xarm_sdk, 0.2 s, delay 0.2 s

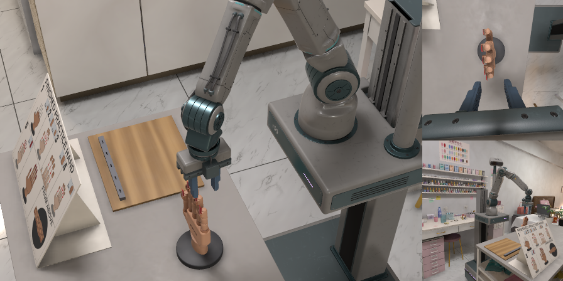R 456 161 269, 1 1 -100, -100 -9 -1, 40. Base. Camera 796 1143 1470, -24 -66 -71, -93 35 -1
arm.set_servo_cartesian([456.5, 161.0, 268.6, -179.5, 0.3, -84.8])
arm.set_gripper_position(311)
base.move(0.0, 0.0, 0.0)

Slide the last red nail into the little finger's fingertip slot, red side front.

arm.set_servo_cartesian([413.6, 143.4, 299.4, -179.6, 0.3, -84.8])
base.move(-0.1, 0.0, 0.0)
